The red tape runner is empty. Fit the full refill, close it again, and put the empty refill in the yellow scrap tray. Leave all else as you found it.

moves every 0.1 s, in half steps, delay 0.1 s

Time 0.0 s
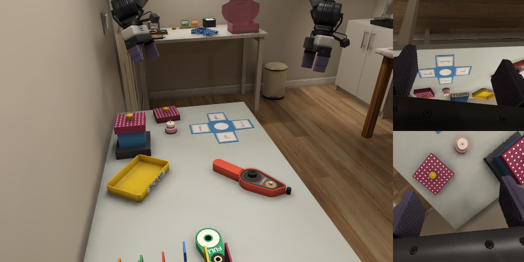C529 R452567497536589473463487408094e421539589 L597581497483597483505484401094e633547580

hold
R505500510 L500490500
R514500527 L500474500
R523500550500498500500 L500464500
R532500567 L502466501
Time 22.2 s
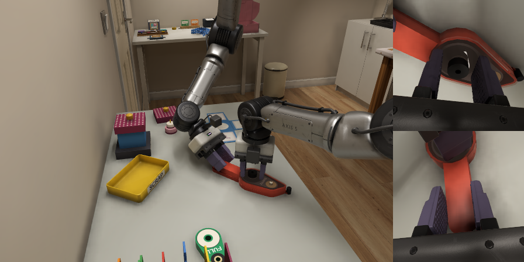C529 R515623416562560450437500422031e520550498 L531623404500600500596500473038e577555340

L502500501501614498462
L500500500500614500500
L498498499500604500500
L500498500500566500500
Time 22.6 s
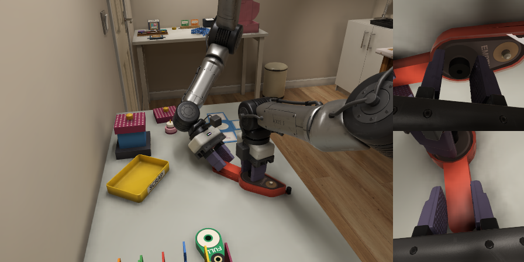C529 R515623416562560450437500422031e520550498 L531623404499600500535500406030e564546335

L500500500
hold
hold
hold
hold
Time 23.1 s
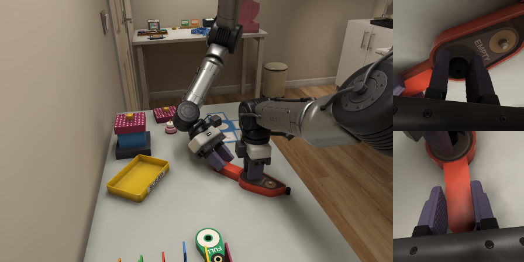C529 R515623416562560450437500422031e520550498 L531623404500600500516500401023e559543335

L500500500501454498500
L500500500501408498500
L502500501500388500500
L500500500500388500500
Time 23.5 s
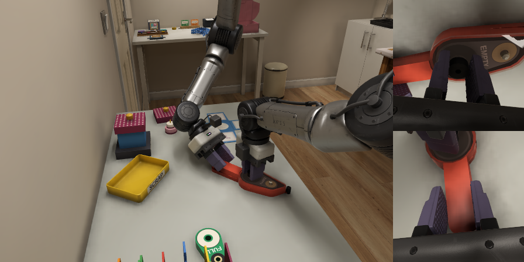C529 R515623416562560450437500422031e520550498 L531623404500600500556500417023e565547335

L500500500500388500500
L500500500500388500500
L500500500500388500500
L500500500500388500500
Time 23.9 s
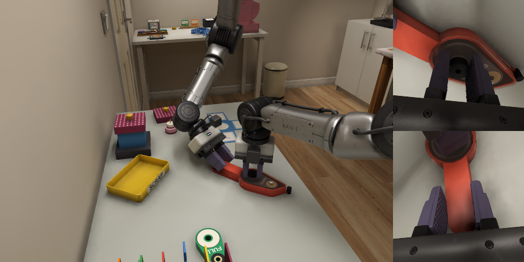C529 R515623416562560450437500422031e520550498 L531623404500600500597500475023e578555340

L500500500500388500500
L500500500500388500500e551524543
L500500500500390500500
L500500500501388498500
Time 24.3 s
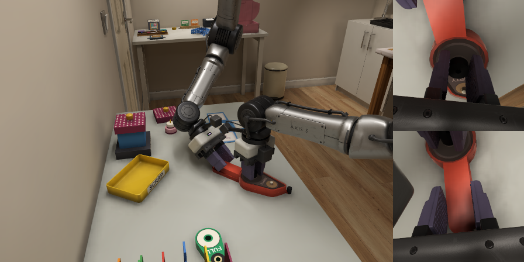C529 R515623416562560450438500422031e520550498 L531623404500600500578500563023e590562349

L500500500501388498500
L502500501500388500500
L501500503500388500500
L501500503502388501500e537504565
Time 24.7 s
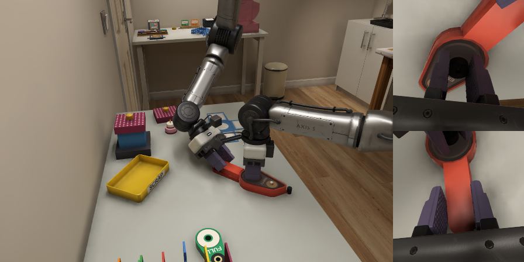C529 R515623416563560450438500422031e520550498 L531623404500600500506500600023e600565362

L499500502502388501500
L500500500502388501500
L499500502502388501500
L499500502502388501500e521492576
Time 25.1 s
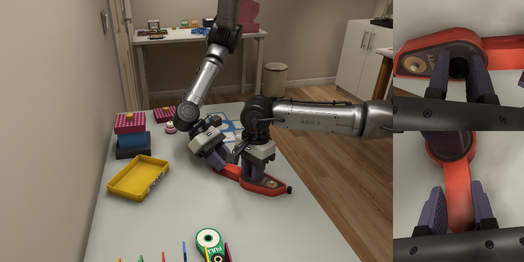C529 R515623416563560450438500422031e520550498 L531623403500600500438500579023e608566377

L499500502502388501500
L498500503502394501515
L498500503500430500500
L498500503500476500500
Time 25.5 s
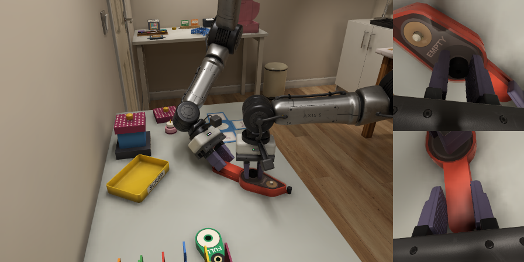C529 R515623416562560450438500422031e520550498 L532623403500600500400500502024e611563394

L497498501502538501500e498508466
L497498501502588501500
L498500499499610502500
L499500502499614502500e480514417
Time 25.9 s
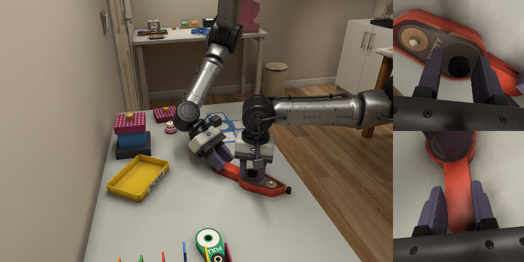C529 R515623416562560450437500422031e520550498 L531623404500600500404500528038e611564390

L499500502500614500500
L498500499501614498500
L500500500501612498500
L500500500500612500500e463496423
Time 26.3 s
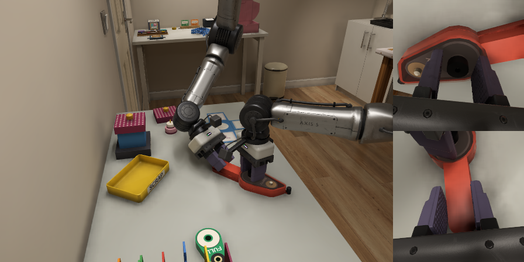C529 R515623416562560450437500422031e520550498 L531623404500600500466500594038e606566373

L500498500502612501500
L498498499500612500500
L500500500500612500500
L499500502500614500500
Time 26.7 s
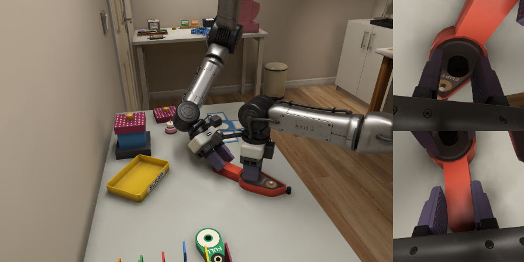C529 R515623416562560450437500422031e520550498 L531623404500600500537501593038e598564358

L500500500500612500500
L499500502501612498500e441474447
L499500502501612498500
L500500500500612500500
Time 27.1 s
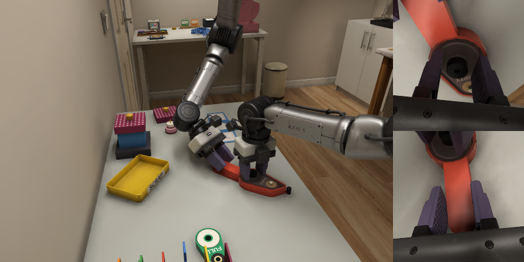C529 R515623416562560450437500422031e520550498 L531623404500600500597500524038e587560346

L502500501500612500500
L500498500500614500500
L498498499500614500500
L500500500500612500462
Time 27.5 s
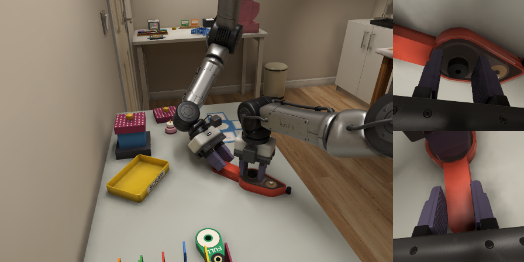C529 R515623416562560450437500422031e520550498 L531623404500600499583500445038e574553338

L500500500500612500500
L500500500500606500500
L500500500501568498500
hold
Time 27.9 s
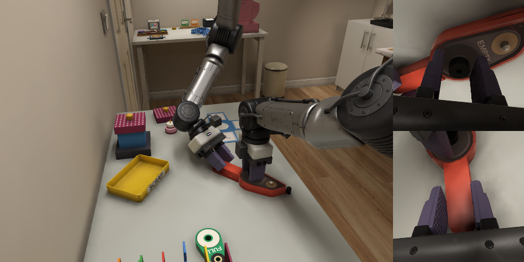C529 R515623416562560450437500422031e520550498 L531623404499600500520500402030e561544335

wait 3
L500500500500500500500
hold
hold
L500498500500454500500
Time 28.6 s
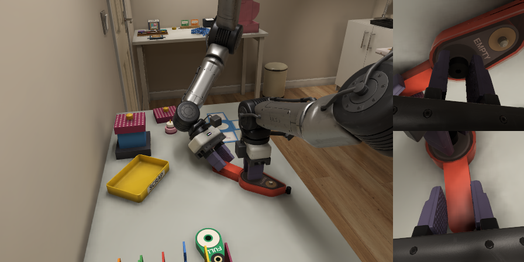C529 R515623416562560450437500422031e520550498 L531623404500600500516500401024e559543335

L500498500500408500500
L502500501500388500500
L499500502500388500500
L499498502500388500500
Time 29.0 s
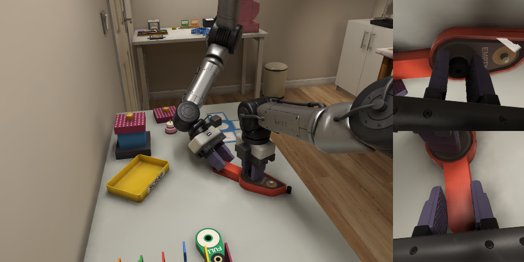C529 R515623416562560450438500422031e520550498 L531623404500600500564500423024e568549336

L500498500500388500500e557534526
L500500500500388500500
L500500500500388500500
L500498500500388500500
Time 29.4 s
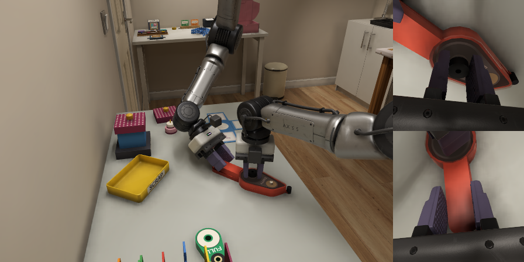C529 R515623416562560450438500422031e520550498 L531623404500600500599500485024e581557342

L500498500500388500500
L499500502500388500500
L499500502502390501500e548518551
L500498500500390500500
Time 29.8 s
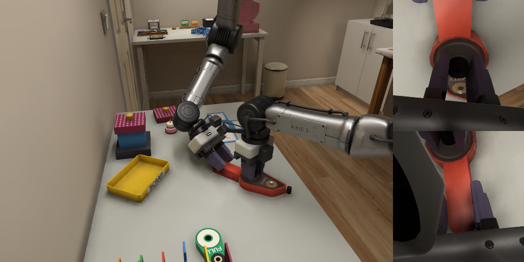C529 R515623416562560450438500422031e520550498 L531623404500600500570500571024e593563352

L500498500500388500500
L499498502500388500500
L501498503502388501500
L499498502502388501500e534502568
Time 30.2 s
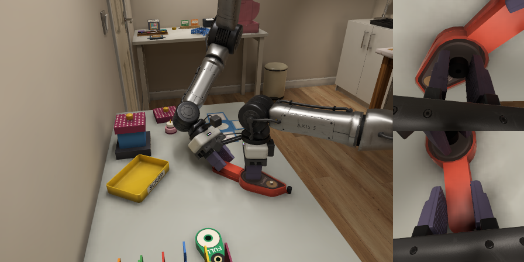C529 R515623416563560450438500422031e520550498 L531623404500600500496500600024e602565366

L499498502500388500500
L497498501500388500500
L499498502502388501500
L499498502502388501500e518488577
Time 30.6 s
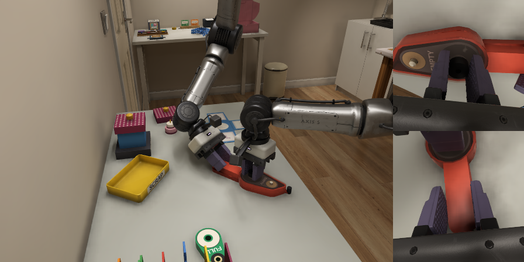C529 R515623416563560450438500422031e520550498 L531623403500600500423500564024e609565381

L499500502500394500514
L499500502500430500500
L499500502500478500500
L499498502500538500500
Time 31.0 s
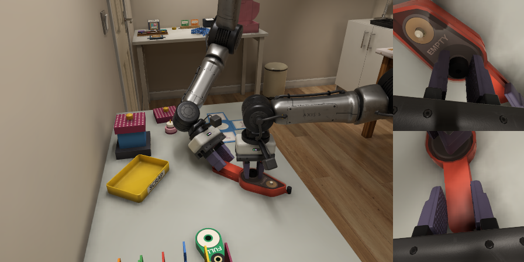C529 R515623416562560450438500422031e520550498 L531623404500600500400500499024e611562396

L499498502500588500500e493516432
L498500499502610501500
L499500497502614501500
L499500502500614500500
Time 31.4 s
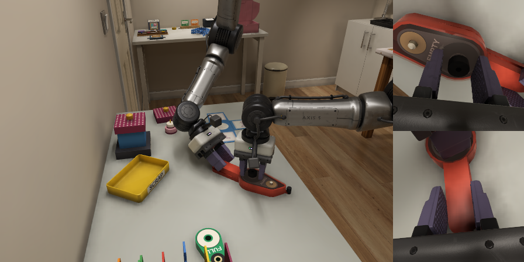C529 R515623416562560450437500422031e520550498 L531623404500600500407500538038e610565385

L499500502500612500500e469504420
L498500499500612500500
L499500497500612500500
L499500502500614500500
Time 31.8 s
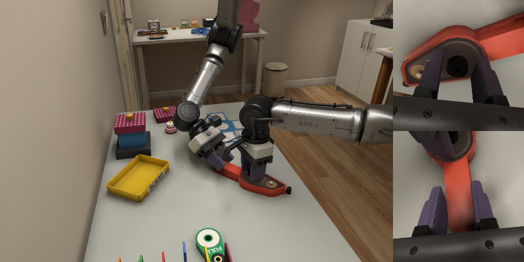C529 R515623416562560450437500422031e520550498 L531623404500600499476501597038e604566369

L499500502500614500500e453488431
L500500500501612498500
L501500498501612498500
L500500500502612501500
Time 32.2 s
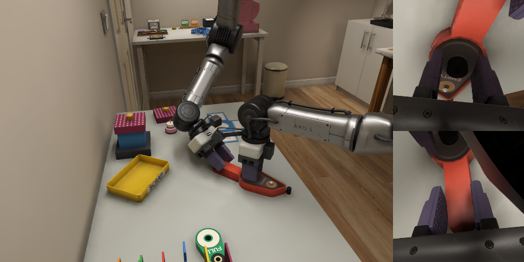C529 R515623416562560450437500422031e520550498 L531623404500600499556501583038e595563354

L499498502502612501500
L499498502500612500500
L499500502500612500500
L500500500500612500500e434464462
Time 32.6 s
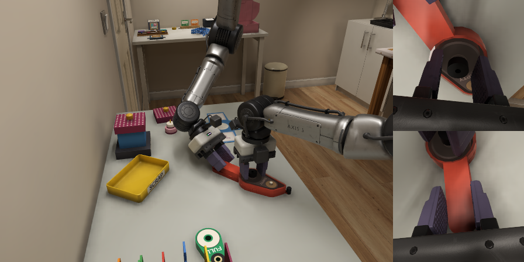C529 R515623416562560450437500422031e520550498 L531623404500600500599500514038e584558344

L500500500500612500500
L500500500500612500500
L502500501500612500462
L500498500500612500500
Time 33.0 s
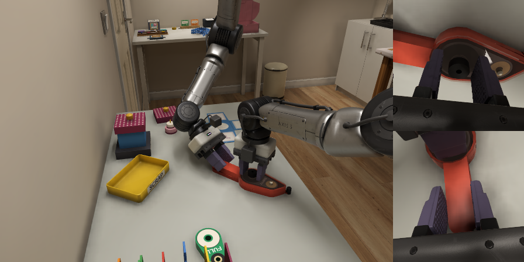C529 R515623416562560450437500422031e520550498 L531623404500600500577500436038e570551337

L500498500500606500500
L500500500500568500500
hold
hold
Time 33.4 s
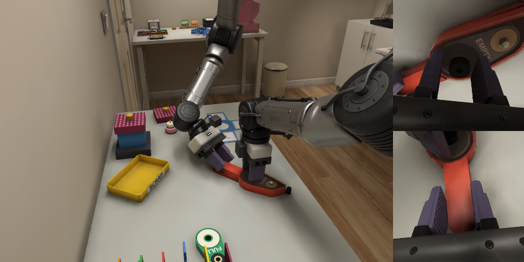C529 R515623416562560450437500422031e520550498 L531623404499600500518500402038e559543335

hold
hold
hold
L500500500500454500500
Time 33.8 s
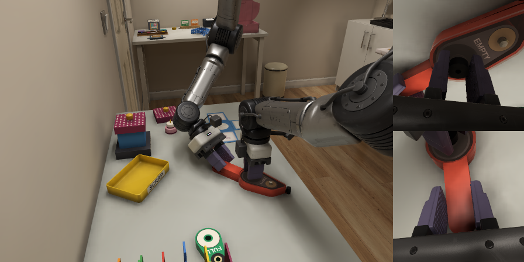C529 R515623416562560450437500422031e520550498 L531623404500600500517500401024e559543335

L500498500501408498500
L502498501501388498500
L499500502500388500500
L497500501500388500500
